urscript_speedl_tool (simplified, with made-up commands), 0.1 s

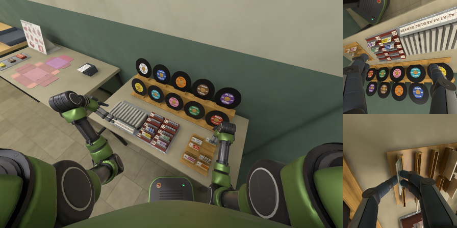R 305 820 313, -20 96 -18, -46 -25 -85, 1, tips 0 -10 146, 12 8 148, -12 8 148. L -370 563 391, 42 89 17, -58 12 81, 126, tips 0 75 145, 12 -74 147, -12 -74 147. Base. Camera 878, 0 83 56, 100 0 0

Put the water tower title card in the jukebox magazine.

right: speedl(in_tool([-0.004, -0.004, -0.055, 0.00, 0.00, 0.00]), a=5)
right: rq_move(255)
right: set_thumb([0.000, 0.031, -0.013])
right: set_index([0.000, -0.025, -0.008])
right: set_middle([0.000, -0.025, -0.008])
left: speedl(in_tool([0.000, 0.000, 0.000, 0.00, 0.00, 0.00]), a=5)
left: rq_move(0)
left: set_thumb([0.000, 0.000, 0.000])
left: set_index([0.000, 0.000, 0.000])
left: set_middle([0.000, 0.000, 0.000])
set_base([0.000, 0.000, 0.00])
